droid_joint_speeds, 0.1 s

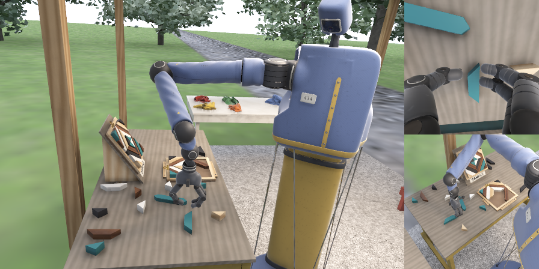R joints 84 69 -113 121 -66 -16 23, 529 -432 900, 0 0 -100, -44 90 0, 33, tips 0 -29 159, 15 27 160, -15 26 161. Torso joints 866. Base. Camera 1479 120 1659, -83 -44 -35, -49 87 6

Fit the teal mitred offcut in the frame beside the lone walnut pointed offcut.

[0.03, -0.28, 0.01, -0.19, 0.01, 0.08, -0.11, 0.78, 0.000, 0.000, 0.000, 0.000, 0.000, 0.000, 0.000, 0.000, 0.000, 0.003, 0.000, 0.000, 0.00]
